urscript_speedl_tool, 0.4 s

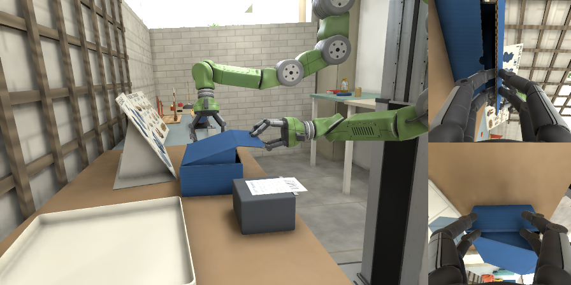R -33 220 946, 0 94 -35, 100 0 2, 76, tips 18 -46 146, 18 46 146, -18 46 146, -18 -45 146. L 116 187 828, -100 3 -2, -3 -100 0, 0, tips 18 4 146, 18 -10 146, -18 -10 146, -18 4 145. Base. Camera 1112, -1 24 97, 100 5 0

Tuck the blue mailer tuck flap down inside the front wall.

speedl(in_tool([0.000, 0.000, 0.000, 0.00, 0.00, 0.00]), a=5) # right
rq_move(101) # right
set_thumb([0.000, 0.000, 0.000]) # right
set_index([0.000, 0.000, 0.000]) # right
set_middle([0.000, 0.000, 0.000]) # right
set_ring([0.000, -0.002, 0.000]) # right
speedl(in_tool([0.000, 0.088, 0.023, 0.00, 0.00, 0.00]), a=5) # left
rq_move(255) # left
set_thumb([0.000, 0.000, 0.000]) # left
set_index([0.000, 0.000, 0.000]) # left
set_middle([0.000, 0.000, 0.000]) # left
set_ring([0.000, 0.000, 0.000]) # left
set_base([0.000, 0.000, 0.000])
